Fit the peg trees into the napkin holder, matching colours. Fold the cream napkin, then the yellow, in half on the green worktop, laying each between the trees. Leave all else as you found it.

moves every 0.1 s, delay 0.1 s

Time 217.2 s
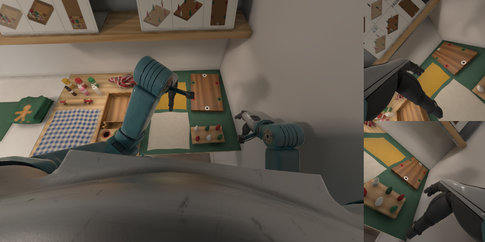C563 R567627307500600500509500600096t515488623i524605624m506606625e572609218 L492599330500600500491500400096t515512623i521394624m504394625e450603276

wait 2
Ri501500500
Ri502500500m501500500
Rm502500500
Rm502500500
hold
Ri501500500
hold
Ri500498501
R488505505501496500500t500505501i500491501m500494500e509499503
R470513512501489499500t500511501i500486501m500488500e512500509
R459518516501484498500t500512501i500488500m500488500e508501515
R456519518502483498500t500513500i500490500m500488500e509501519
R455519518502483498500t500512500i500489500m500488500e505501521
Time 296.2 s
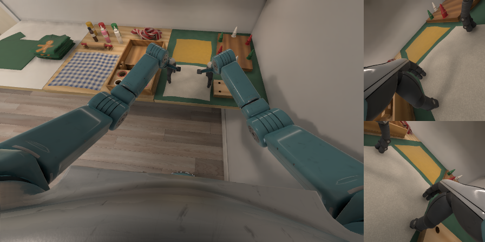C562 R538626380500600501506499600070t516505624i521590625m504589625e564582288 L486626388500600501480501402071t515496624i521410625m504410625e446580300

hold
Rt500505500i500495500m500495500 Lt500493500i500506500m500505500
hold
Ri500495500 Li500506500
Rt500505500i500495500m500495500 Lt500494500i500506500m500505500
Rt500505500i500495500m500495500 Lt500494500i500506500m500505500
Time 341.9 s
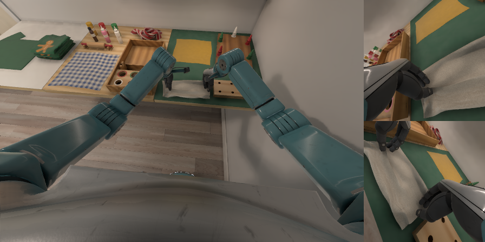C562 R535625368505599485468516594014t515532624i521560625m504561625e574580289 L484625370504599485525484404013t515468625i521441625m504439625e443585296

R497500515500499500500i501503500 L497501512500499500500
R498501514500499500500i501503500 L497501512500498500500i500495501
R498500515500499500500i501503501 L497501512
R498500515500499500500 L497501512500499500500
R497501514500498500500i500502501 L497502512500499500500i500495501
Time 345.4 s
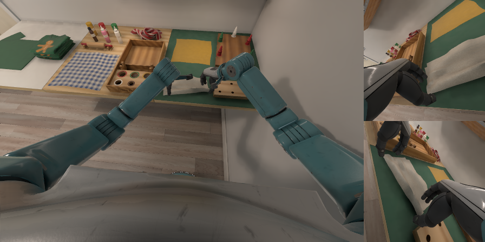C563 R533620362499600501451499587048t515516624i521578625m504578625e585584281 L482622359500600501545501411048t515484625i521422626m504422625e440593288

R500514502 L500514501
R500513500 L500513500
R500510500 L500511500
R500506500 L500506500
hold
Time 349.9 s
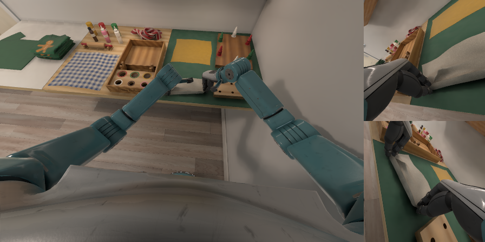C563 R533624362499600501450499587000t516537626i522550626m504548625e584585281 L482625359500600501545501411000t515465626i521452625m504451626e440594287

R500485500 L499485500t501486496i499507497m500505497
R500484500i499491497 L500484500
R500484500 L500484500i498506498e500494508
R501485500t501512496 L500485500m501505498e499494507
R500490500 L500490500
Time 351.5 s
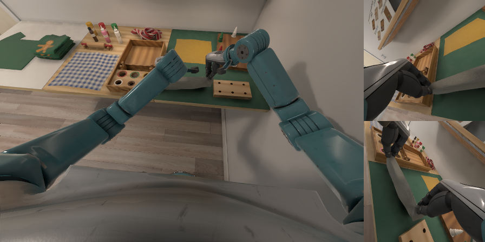C563 R531595360495600509452490587000t515537626i521551626m504548626e587579285 L480595359487595529540532414000t514466626i521452625m504451627e437588293

R475471474506507503500 L476471501509510504500e465493501
R468478468506509503500 L471478502506513503500
R464483467506510503500 L469483502504515502500
R463484467507510503500e477506503 L470484502503515501500
R462485467507510502500e480496510 L471485502503514500500
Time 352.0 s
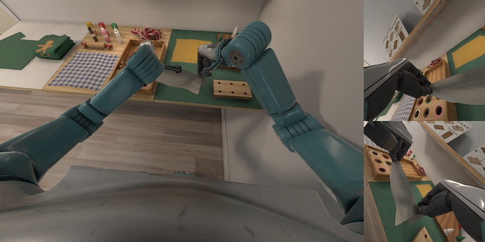C563 R514582345492597522468477592000t515537626i521551626m504548626e580583285 L466582360491590543518544412000t514466626i521452625m504451627e416585291

R461485468506510502500e481483518 L473485502503514500500
R460485469506510502500e476477522 L474485502502514500500
R463487472506509501500e468482518 L477487501502513500500
R477492483 L486492500502508500500
R492497494501502500500 L495497500
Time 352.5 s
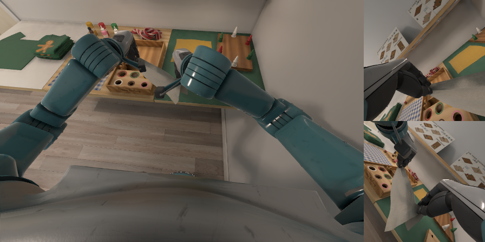C562 R496575331494594534484466593000t515537626i521551626m504548626e567575293 L455575360501588548498548412000t514466626i521452625m504451627e398579283

hold
hold
R500500500499499500500
L499500501
hold
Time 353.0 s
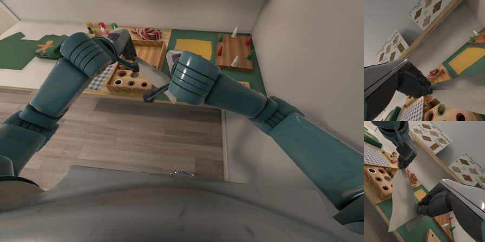C563 R496575331494594534484466593000t515537626i521551626m504548626e566575293 L455575360501588548498548412000t514466626i521452625m504451627e397579283

hold
hold
hold
hold
hold
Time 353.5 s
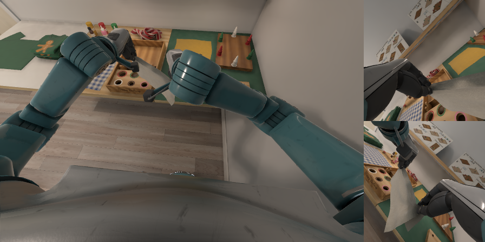C563 R496575331494594534484466593000t515537626i521551626m504548626e566575293 L455575360501588548498548412000t514466626i521452625m504451627e397579283

hold
hold
hold
hold
hold
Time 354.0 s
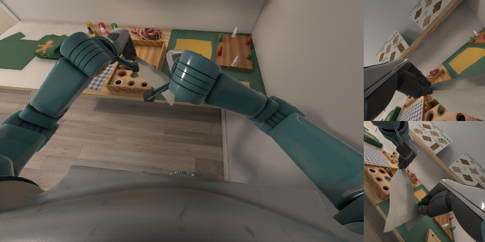C563 R496575331494594534484466593000t515537626i521551626m504548626e566575293 L455575360501588548498548412000t514466626i521452625m504451627e397579283

hold
hold
hold
hold
hold
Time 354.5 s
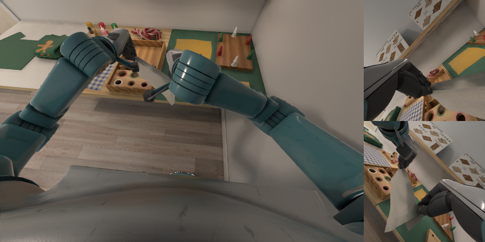C563 R496575331494594534484466593000t515537626i521551626m504548626e566575293 L455575360501588548498548412000t514466626i521452625m504451627e397579283

hold
hold
hold
R500498500e496505495 L500498500e503502498
R500492499e485515483 L500492500e514509495
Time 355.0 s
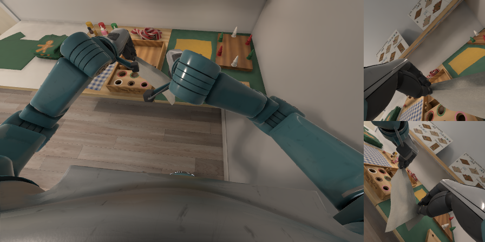C563 R496575331494594533484466593000t515537626i521551626m504548626e565576293 L455575361501588548498548412000t514466626i521452625m504451627e398580283

R500486499e475519472 L500485500e525512491
R501485499e471517467 L499485500e528510490
R501490500e471516468 L499490500e527511490
R501498501e476516475 L500498501e522513493
Re487510487 Le512508497
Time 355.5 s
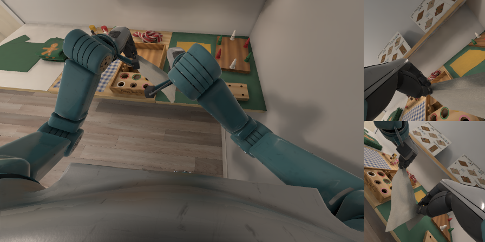C562 R496575333494594533484466593000t516537626i521551626m504548626e552590281 L455575363502588548498548412000t514466626i521452625m504451627e411591281

L500501501
hold
hold
hold
hold
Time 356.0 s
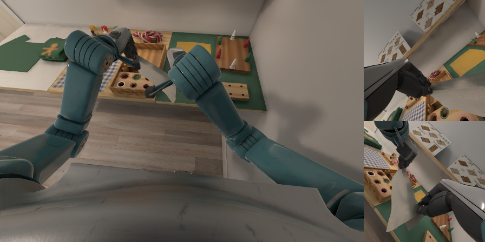C563 R496575333494594533484466593000t516537626i521551626m504548626e551591279 L455575363501588548498548412000t514466626i521452625m504451627e412592281

hold
hold
B501501498
B505503492
B512508482
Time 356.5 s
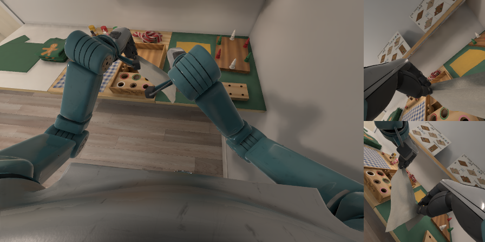C562 R496575333494594534484466593000t516537626i521551626m504548626e551591280 L455575363501588548498548412000t514466626i521452625m504451627e412592281

B519512470
R500501502 B525516460
B531520451
L500499501500501500500 B537523443
B541525436
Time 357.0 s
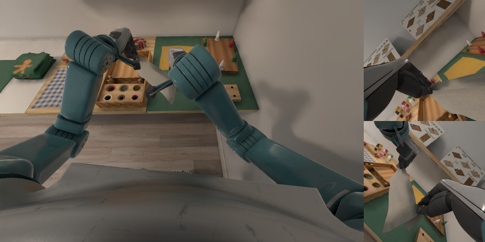C562 R496575333494594533484466593000t516537626i521551626m504548626e551591278 L455575363501588548497548412000t514466626i521452625m504451627e412592277

B544527430
L500500500 B547528426
B549529424
L500500501 B549529424
B548529424
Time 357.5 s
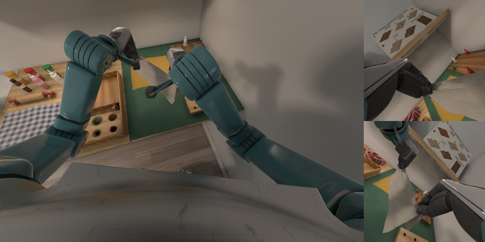C563 R496576333494594533484466593000t516537626i521551626m504548626e551591278 L455576363501588548497548412000t514466626i521452625m504451627e412592275

B547528426
B544526431
B541524437
B536522443
B531519450
